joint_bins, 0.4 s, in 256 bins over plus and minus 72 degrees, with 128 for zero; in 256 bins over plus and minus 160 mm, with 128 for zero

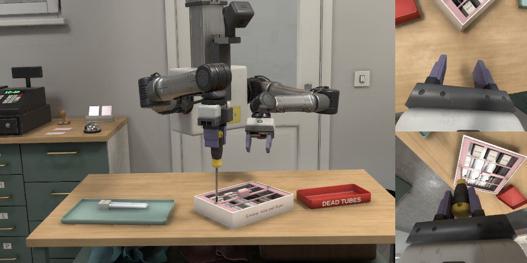R joints 104 39 -94 46 -85 101 160, 661 -443 222, 0 0 -100, -44 90 0, 31. L joints 87 11 -86 107 -123 66 51, 482 -138 126, 41 -50 -76, -77 -64 1, 56. Torso joints 250. Base. Camera 1667 -1161 496, -82 54 -19, 55 83 -3

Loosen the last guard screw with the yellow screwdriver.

127 129 129 130 127 127 90 58 128 128 128 128 128 128 128 153 128 128 128 128
